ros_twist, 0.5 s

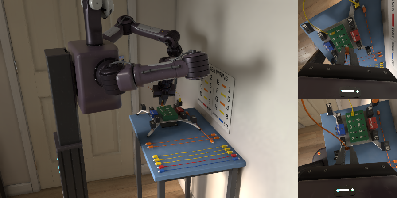R 398 60 187, 12 48 -87, 97 -25 0, 12. L 519 173 217, -6 -8 -100, 80 -60 0, 12. Base. Camera -182 -1215 789, 34 86 -38, 93 -37 -2

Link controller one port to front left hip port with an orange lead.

right_twist: {linear: {x: 0.012, y: 0.217, z: -0.001}, angular: {x: 0.06, y: 0.00, z: 0.11}}
right_gripper: {position: 0.000}
left_twist: {linear: {x: -0.008, y: 0.060, z: -0.080}, angular: {x: -0.41, y: 0.21, z: 0.54}}
left_gripper: {position: 0.000}
cmd_vel: {linear: {x: 0.000, y: 0.000}, angular: {z: 0.000}}
